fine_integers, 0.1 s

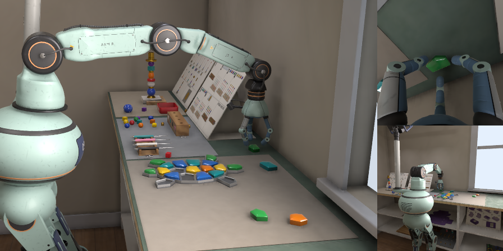R 688 43 836, -1 0 -100, 88 48 -1, 54, tips 0 -35 147, 30 17 146, -30 18 147. Base. Camera 97 -1632 1362, 20 94 -26, 98 -20 2
68789,4262,83599,-16037,-26926,94,5389,0,-3534,14663,3002,1730,14643,-3012,1752,14660,0,0,0

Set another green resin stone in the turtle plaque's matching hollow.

68789,4261,82299,-15920,-26996,95,4673,0,-3234,14663,2802,1630,14643,-2812,1651,14660,0,7,0
